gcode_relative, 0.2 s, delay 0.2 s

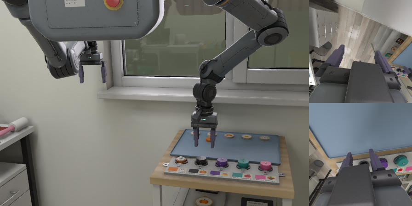R 363 -272 56, 0 0 -100, -16 -99 0, 52. L 599 229 264, 0 0 -100, 0 -100 0, 94. Base. Camera -943 -260 586, 95 13 -27, 12 -99 -4

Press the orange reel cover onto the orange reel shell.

T1 G91 G1 X47.6 Y-7.1 Z-2.6
